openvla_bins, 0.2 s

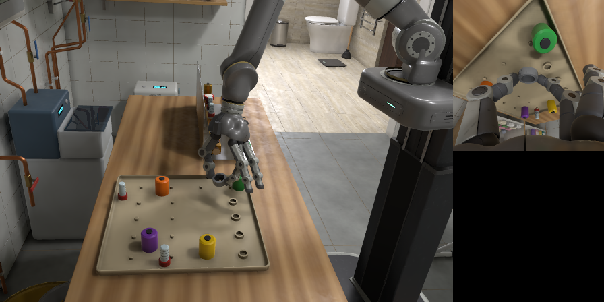R -17 66 1160, -18 96 22, 83 27 -49, 35, tips 0 -31 176, 30 110 168, 0 27 178, -30 109 168. Base. Camera 677, 6 -88 -47

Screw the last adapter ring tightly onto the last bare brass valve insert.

127 126 125 138 151 125 33 128 128 128 128 126 129 128 127 127 128 127 128 128 128 128
